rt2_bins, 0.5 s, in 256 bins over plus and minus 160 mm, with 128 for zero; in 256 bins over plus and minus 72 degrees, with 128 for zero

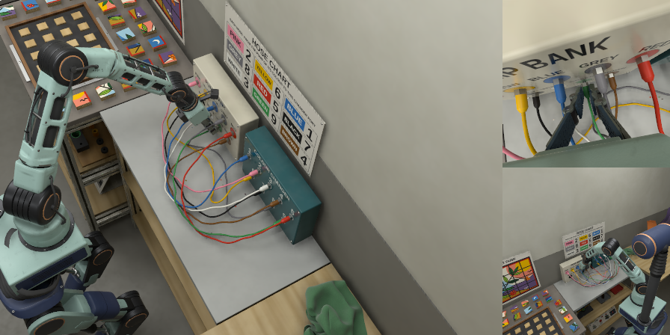R 623 80 72, 42 -4 -91, -9 -100 0, 14. Base. Camera -12 -875 1543, 37 42 -83, 81 -58 6

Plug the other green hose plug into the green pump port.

0 131 128 128 128 128 127 255 128 128 128
